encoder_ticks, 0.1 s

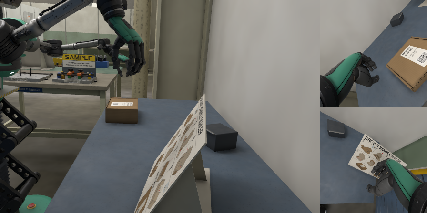R joints 91 43 -42 54 48 -99 18, 613 -441 1142, -20 7 -98, 91 -36 -21, 40, tips 15 19 124, 21 74 125, 4 74 125, -12 75 121, -27 77 109. L joints 59 70 -46 98 75 -54 4, 581 338 1010, 16 -4 -99, -93 32 -17, 21, tips 15 -29 125, 21 -65 126, 4 -65 126, -13 -65 121, -28 -67 110. Torso joints 270. Base. Camera 642 -1204 1232, 10 96 -26, 99 -9 6
3080,2537,1572,2659,2589,924,2249,40,15,19,124,21,74,125,4,74,125,-12,75,121,-27,77,109,2716,2840,1526,3159,2907,1434,2091,21,15,-29,125,21,-65,126,4,-65,126,-13,-65,121,-28,-67,110,270,0,0,2048

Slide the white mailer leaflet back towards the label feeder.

3082,2534,1571,2653,2588,926,2247,40,15,19,124,21,74,125,4,74,125,-12,75,121,-27,77,109,2717,2837,1525,3157,2905,1432,2091,20,15,-29,124,21,-65,126,4,-65,126,-13,-65,122,-28,-67,110,270,26,-37,2061
